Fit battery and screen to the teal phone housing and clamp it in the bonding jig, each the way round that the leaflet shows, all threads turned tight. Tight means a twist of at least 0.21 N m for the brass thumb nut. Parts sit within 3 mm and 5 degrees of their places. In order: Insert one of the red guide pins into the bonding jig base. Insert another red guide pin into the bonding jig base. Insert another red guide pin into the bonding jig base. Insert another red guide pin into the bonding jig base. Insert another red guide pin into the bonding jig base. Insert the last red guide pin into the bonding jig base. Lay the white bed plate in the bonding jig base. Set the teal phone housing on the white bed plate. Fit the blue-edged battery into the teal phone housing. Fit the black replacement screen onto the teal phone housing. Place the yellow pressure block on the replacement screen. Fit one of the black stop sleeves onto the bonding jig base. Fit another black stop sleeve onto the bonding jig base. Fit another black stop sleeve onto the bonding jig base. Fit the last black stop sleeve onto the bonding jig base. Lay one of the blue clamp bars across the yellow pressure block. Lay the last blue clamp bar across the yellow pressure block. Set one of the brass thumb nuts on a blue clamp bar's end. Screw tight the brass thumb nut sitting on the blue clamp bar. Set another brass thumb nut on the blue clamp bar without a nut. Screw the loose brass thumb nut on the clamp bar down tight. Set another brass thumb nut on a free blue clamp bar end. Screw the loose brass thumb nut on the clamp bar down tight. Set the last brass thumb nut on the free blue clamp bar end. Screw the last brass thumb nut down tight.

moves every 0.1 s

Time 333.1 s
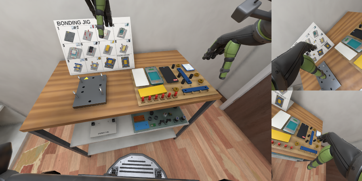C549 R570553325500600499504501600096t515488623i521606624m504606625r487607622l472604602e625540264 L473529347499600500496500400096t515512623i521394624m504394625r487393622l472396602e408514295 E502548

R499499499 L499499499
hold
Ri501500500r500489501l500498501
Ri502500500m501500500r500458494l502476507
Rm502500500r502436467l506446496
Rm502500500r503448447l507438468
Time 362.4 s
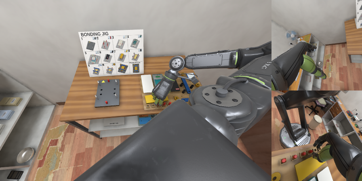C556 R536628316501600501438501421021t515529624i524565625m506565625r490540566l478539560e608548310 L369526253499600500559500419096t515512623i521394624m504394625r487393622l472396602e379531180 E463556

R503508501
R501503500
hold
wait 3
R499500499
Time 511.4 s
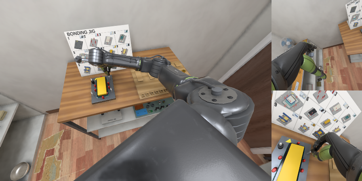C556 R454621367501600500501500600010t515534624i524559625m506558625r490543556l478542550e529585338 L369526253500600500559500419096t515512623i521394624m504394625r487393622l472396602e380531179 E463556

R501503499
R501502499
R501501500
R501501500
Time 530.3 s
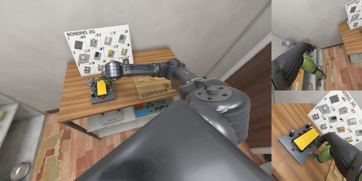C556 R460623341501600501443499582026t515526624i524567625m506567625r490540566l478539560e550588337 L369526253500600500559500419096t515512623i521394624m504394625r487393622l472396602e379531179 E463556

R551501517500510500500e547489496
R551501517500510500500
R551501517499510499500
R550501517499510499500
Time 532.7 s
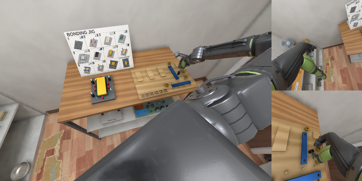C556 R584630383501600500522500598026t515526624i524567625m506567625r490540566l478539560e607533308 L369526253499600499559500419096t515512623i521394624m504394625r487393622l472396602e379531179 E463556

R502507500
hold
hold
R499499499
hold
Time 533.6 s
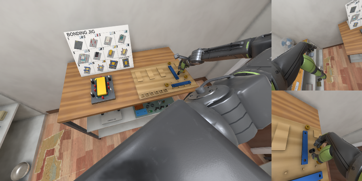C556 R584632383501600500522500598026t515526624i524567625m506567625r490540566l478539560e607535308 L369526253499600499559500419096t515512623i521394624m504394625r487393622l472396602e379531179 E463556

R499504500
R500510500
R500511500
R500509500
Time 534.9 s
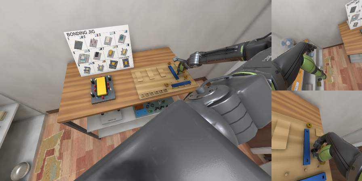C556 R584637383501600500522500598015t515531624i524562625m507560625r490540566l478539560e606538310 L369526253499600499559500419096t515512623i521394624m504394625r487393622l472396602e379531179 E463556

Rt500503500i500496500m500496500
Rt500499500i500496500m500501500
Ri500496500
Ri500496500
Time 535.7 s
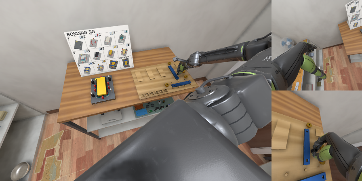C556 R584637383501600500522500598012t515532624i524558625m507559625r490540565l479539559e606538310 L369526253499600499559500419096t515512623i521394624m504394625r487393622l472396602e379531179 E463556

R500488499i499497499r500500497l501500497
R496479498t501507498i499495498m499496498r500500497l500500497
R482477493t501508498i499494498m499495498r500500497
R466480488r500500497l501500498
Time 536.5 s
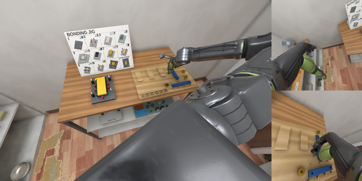C556 R558625374501600500523500597010t515533624i524558625m506558625r491541558l479540553e606538310 L369526253499600499559500419096t515512623i521394624m504394625r487393622l472396602e379531179 E463556

R450494482l500501498
R450494481500501500500i499493497m500494497r499501499
R450493481
R450493482
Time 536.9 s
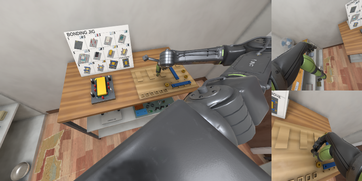C556 R536623366501600500524499597010t515533624i524557625m506558625r490541557l478541551e601552319 L369526253499600499559500419096t515512623i521394624m504394625r487393622l472396602e379531179 E463556

R450494482r500502499l500501500
R450493481
R450493481500501500500t500508498i499496499m500496499e456541525
R450494481
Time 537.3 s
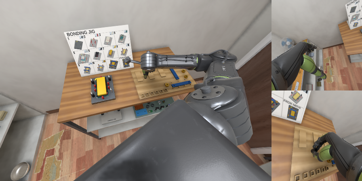C556 R516621359501600500524499597010t515533624i524557625m506558625r490543556l478542551e586571329 L369526253499600499559500419096t515512623i521394624m504394625r487393622l472396602e379531179 E463556

R450494482
R450493481e443525518
R451493481499501500500e444499523
R452493481e444477525
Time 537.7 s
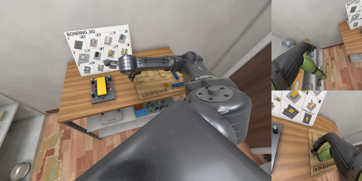C556 R492618351501600500526500597011t515533624i524557625m507559625r490543556l478542551e562580338 L369526253499600499559500419096t515512623i521394624m504394625r487393622l472396602e379531179 E463556

R452493482t501510497i498495498m499495497e443469522
R452494482500500500500t501512496i498494498e441473514
R453496482t501513496m500494497e444480507
R456497483e449485501
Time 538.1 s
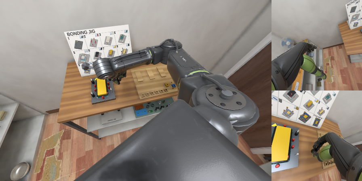C556 R474616344501600500526500597010t515533624i523558625m506558624r490543556l478542551e537568345 L369526253499600499559500419096t515512623i521394624m504394625r487393622l472396602e379531179 E463556

R463501486i499493497e455487497
R470504489500501501500e464487496
R483509493e478491497
R494511497t501510497i499495498m499495498e492496499
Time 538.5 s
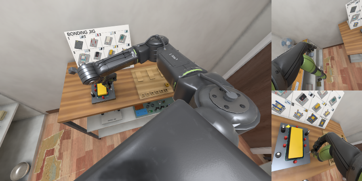C556 R460619339501600500527500596010t515533624i524557625m507558625r490543556l478542551e522563344 L369526253500600500559500419096t515512623i521394624m504394625r487393622l472396602e380531179 E463556

R501508499t500509497m499496498e499499500
Rt500508498i499496499
hold
hold
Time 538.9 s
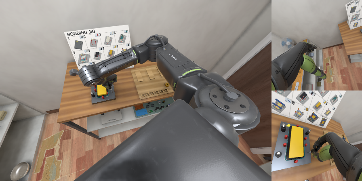C556 R460621339501600500527500596010t514532624i524557625m506558624r490543556l478542551e522563344 L369526253499600499559500419096t515512623i521394624m504394625r487393622l472396602e379531179 E463556

hold
R501499500
R502499501
hold
hold
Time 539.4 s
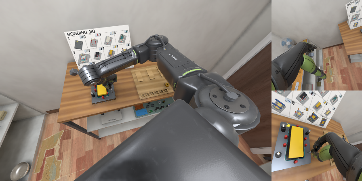C556 R460621339501600500527500596011t514532624i524557625m506558624r490543556l478542551e522563344 L369527253500600500559500419096t515512623i521394624m504394625r487393622l472396602e380531179 E463556

R502499500
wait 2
R502500500
R502502500e499498500
R502503501e500495501
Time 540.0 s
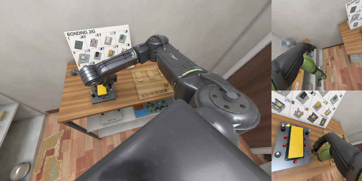C556 R461622339501600500527500596011t514532624i524557625m506558624r490543556l478542551e522563344 L369526253500600500559500419096t515512623i521394624m504394625r487393622l472396602e380531179 E463556

R502502501e499493501
R502502500e497494500
R501501500e497494500
R501501500e497493500
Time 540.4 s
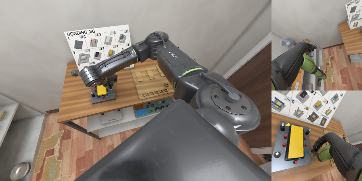C556 R461622340501600500527500596010t514532624i524557625m506558624r490543556l478542551e522560344 L369526253500600500559500419096t515512623i521394624m504394625r487393622l472396602e380531179 E463556

Re497492500
R501500500
R501501500
R502503499
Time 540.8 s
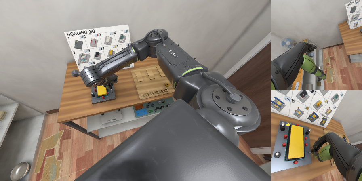C556 R461623340501600500527500596010t514532624i524557625m506558624r490543556l478542551e521558344 L369526253500600500559500419096t515512623i521394624m504394625r487393622l472396602e380531179 E463556

R502504499
R501504500
R501504500
R501505499
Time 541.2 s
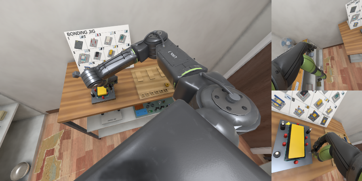C556 R461625340501600500527500596010t514532624i524557625m506558624r490543556l478542551e521559344 L369526253500600500559500419096t515512623i521394624m504394625r487393622l472396602e380531179 E463556

R501505499
R501505500
R501505500
R501505500
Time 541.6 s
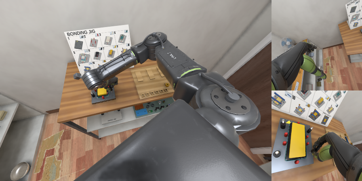C556 R461628340501600500527500596010t514532624i524557625m506558624r490543556l478542551e521561344 L369526253500600500559500419096t515512623i521394624m504394625r487393622l472396602e380531179 E463556

R502504500
R502504500
R501505500
R501505499
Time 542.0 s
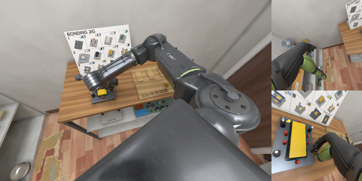C556 R461630340501600500527500596011t514532624i524557625m506558624r490543556l478542551e521562344 L369526253500600500559500419096t515512623i521394624m504394625r487393622l472396602e380531179 E463556

R501505499e497500499
R501505500
R501504500
R502505500
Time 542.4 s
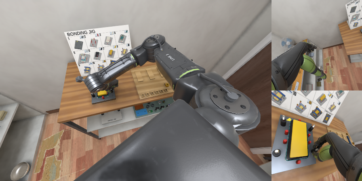C556 R461633340501600500527500596010t514532624i524557625m506558624r490543556l478542551e520563343 L369527253500600500559500419096t515512623i521394624m504394625r487393622l472396602e380531179 E463556

R502505500
R501504500
R501502500
hold
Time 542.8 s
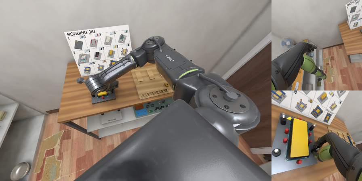C556 R461635340501600500527500596010t514532624i524557625m506558624r490543556l478542551e520564343 L369527253500600500559500419096t515512623i521394624m504394625r487393622l472396602e380531179 E463556

hold
Rt500506498i499497499m500498499
Rt500501500i500499500m500499500
Rt500498500i500502500m500501500
Rt500496500i500504500m500504500
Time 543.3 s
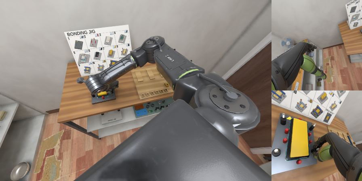C556 R461635340501600500527500596012t514531624i524558625m506559625r490543556l478542551e520564343 L369527253500600500559500419096t515512623i521394624m504394625r487393622l472396602e380531179 E463556

Rt500494500i500509500m500507500r500499501l500500501
Rt501491500i500512500m500511500r500498503l501498503
Rt501494500i500509500m500509501r500497504l501497504
Rr500499506l500499504
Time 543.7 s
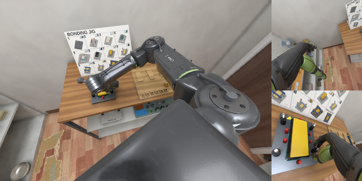C556 R461635340501600500527500596028t515524624i524568625m506567625r490542558l478541553e520564343 L369527253500600499559500419096t515512623i521394624m504394625r487393622l472396602e380531179 E463556

Rr500499504l500499502
Rl500500502
Rr500500502
Rr500500502l500500502
R501495500r500500502
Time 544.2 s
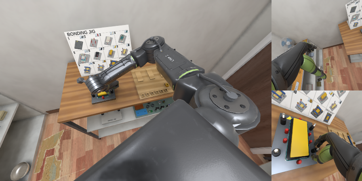C556 R461635340501600500527500596033t515522624i523570625m506571625r490540564l478539557e520564343 L369527253500600500559500419096t515512623i521394624m504394625r487393622l472396602e380531179 E463556

R501485500r500500502l501500502
R505476501r500500502
R516473505500502500500
R528477511500505500500l500500501e524485507
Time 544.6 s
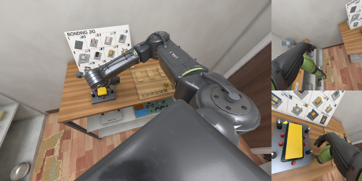C556 R465626341501600500529500596033t515522624i523570625m506571625r490540566l479539559e524560345 L369527253500600500559500419096t515512623i521394624m504394625r487393622l472396602e380531179 E463556

R540487517500509500500e534489507
R547495519500512500500e540496505
R550500520500513500500e543497503
R550502520500513500500
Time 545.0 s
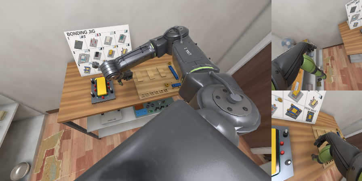C556 R484623349500600500545500589033t515522624i523570625m506571625r490540566l479539560e540556347 L369526253500600499559500419096t515512623i521394624m504394625r487393622l472396602e379531179 E463556

R549503520500513499500
R548503520500514499500
R549503520500514500500
R549503520500513500500e541497490
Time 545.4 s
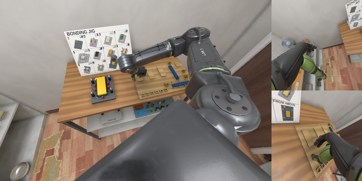C557 R505625358500600499562500578033t515522624i523570625m506571625r490540566l479539560e559557345 L369526253500600500559500419096t515512623i521394624m504394625r487393622l472396602e379531179 E463556

R549503520500513500500e536494489
R549503521501513500500
R548504520501513500500
R548502520500513500500
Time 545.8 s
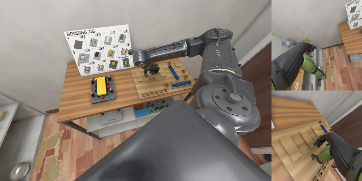C556 R526627367500600500576500565033t515522624i523570625m506571625r490540566l479539560e575555339 L369526253499600499559500419096t515512623i521394624m504394625r487393622l472396602e379531179 E463556

R549503520500513500500
R549503519500513499500
R548503519500513499500
R548502520500513500500
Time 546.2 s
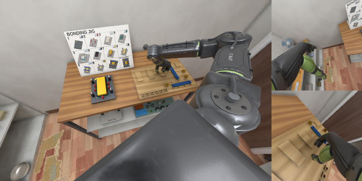C556 R547628375501600499588500548033t515522624i523570625m506571625r490540566l479539560e587555332 L369526253499600499559500419096t515512623i521394624m504394625r487393622l472396602e379531179 E463556

R548503520501513500500
R547504519501513500500
R544505517500513500500e509497493
R540506516500511500500e505497496
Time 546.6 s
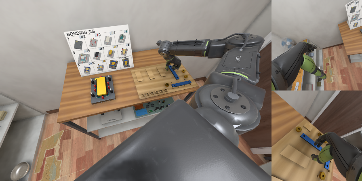C556 R564631383500600499595500533033t515522624i523570625m506571625r490540566l479539560e592554328 L369526253499600499559500419096t515512623i521394624m504394625r487393622l472396602e379531179 E463556

R533508513501508500500
R524510509501505499500
R514511505
R505510501500501500500
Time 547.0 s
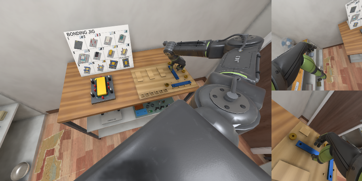C557 R576636387501600500597499524033t515522624i523570625m506571625r490540566l479539560e593555327 L369526253499600499559500419096t515512623i521394624m504394625r487393622l472396602e379531179 E463556

R501505499
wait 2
R500499499
hold
R500503499
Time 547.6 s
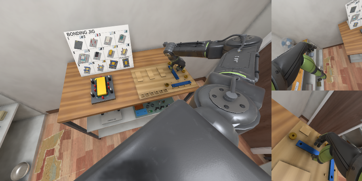C556 R576637387501600500597500524033t515522624i523570625m506571625r490540566l479539560e592555327 L369526253499600499559500419096t515512623i521394624m504394625r487393622l472396602e379531179 E463556

R500508499
R500510499
R500509499
R500505499
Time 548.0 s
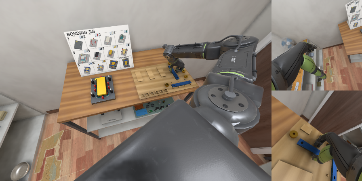C557 R576641387501600499597499524033t515522624i523570625m506571625r490540566l479539560e591556328 L369526253499600499559500419096t515512623i521394624m504394625r487393622l472396602e379531179 E463556

hold
hold
Rt500505500i500496500m500495500
hold
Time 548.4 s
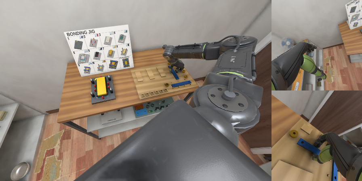C556 R576641387501600500597499524030t515524624i523569625m506569626r490540566l479539560e591556329 L369526253499600499559500419096t515512623i521394624m504394625r487393622l472396602e379531179 E463556

Ri500496500
Rt500505500i500496500m500495500
Rt500505500i500496500m500495500
Rt500505500i500496500m500495500
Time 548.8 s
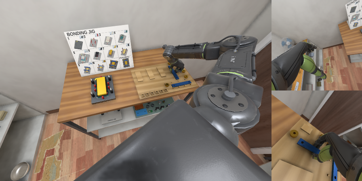C556 R576641387500600500597500524023t515527625i524564625m506564626r490540566l479539560e591556329 L369526253499600499559500419096t515512623i521394624m504394625r487393622l472396602e379531179 E463556

Rt500506500i500495500m500500499
Rt500503499i500499500m500499499
Rt501510497i500497499m500495498r500500499l500500499
Rt501517495i499494498m500491498r500500497l500500497
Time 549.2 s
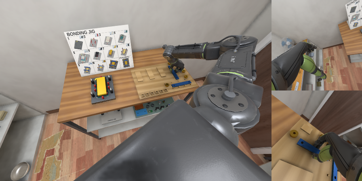C556 R576641387500600500597500524021t515527625i524563625m506563625r490540566l478539559e591556329 L369526253499600499559500419096t515512623i521394624m504394625r487393622l472396602e379531179 E463556

R501497499t502521494i499492497m500490497l501500497
R500488499r500500497
R494480499500498500500i499491497m499490496r500500497l501501498
R478477495500494500500l501500498
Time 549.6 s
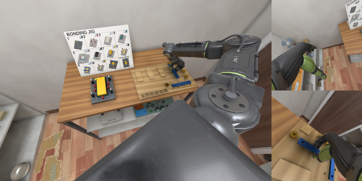C557 R575637387501600499597500525019t515529625i524563625m506563626r490540563l479540556e592555328 L369526253499600499559500419096t515512623i521394624m504394625r487393622l472396602e379531179 E463556

R463480492501489500500r500500497l500500498
R454485491501485500500r500500497l500500498
R450489490500484500500
R449491490500483500500r500501497l500501498e484497513
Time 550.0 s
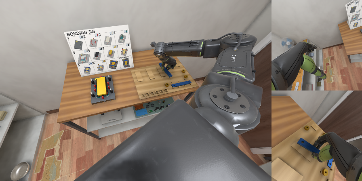C556 R556631384501600500590499544019t515529625i524563625m506562626r490540559l479540554e589555330 L369526253499600499559500419096t515512623i521394624m504394625r487393622l472396602e379531179 E463556

R449492489500482500500
R449492490500482500500
R449494489500483500500i498491497r499501499l500501498
R449493489500483500500
